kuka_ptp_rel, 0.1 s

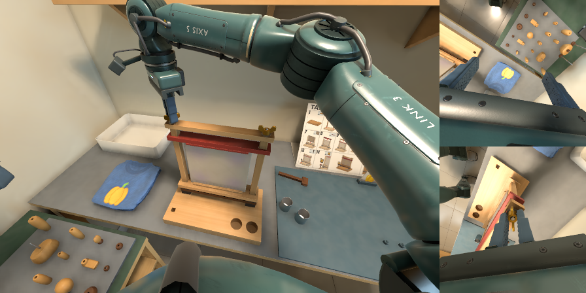R joints 108 -2 -93 56 -73 97 -54, 516 46 378, 0 0 -100, 93 37 0, 16. L joints 126 73 -85 124 -57 115 -121, 290 300 440, 0 0 -100, 0 100 0, 110. Torso joints 433. Base. Camera 112 -14 608, 74 -13 -66, -17 -99 0

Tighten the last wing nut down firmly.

R: PTP_REL {A1 0.16, A2 0.00, A3 -0.30, A4 0.02, A5 0.28, A6 -0.16, A7 4.95}
R: GRIP(0.0)
